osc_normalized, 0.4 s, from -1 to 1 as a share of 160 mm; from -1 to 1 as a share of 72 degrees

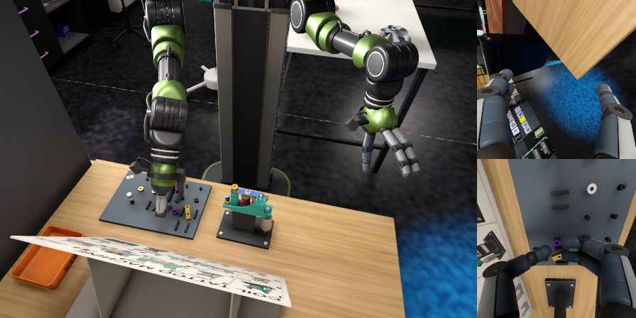R 539 -84 892, 5 0 -100, -100 -2 -5, 12, tips 0 -15 130, 12 14 130, -12 14 131. L 413 403 1009, 61 33 -72, -63 -34 -70, 126, tips 0 75 145, 12 -74 147, -12 -74 147. Base. Camera 952 165 1533, -68 -13 -72, -20 98 1

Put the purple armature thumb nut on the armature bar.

[-0.002, -0.003, -0.002, 0.000, 0.000, 0.000, 0.81, 0.000, 0.000, 0.000, 0.000, 0.000, 0.000, 0.000, 0.000, 0.000, 0.000, 0.000, 0.000, 0.000, 0.000, 0.000, -1.00, 0.000, 0.000, 0.000, 0.000, 0.000, 0.000, 0.000, 0.000, 0.000, 0.000, 0.000, 0.000]
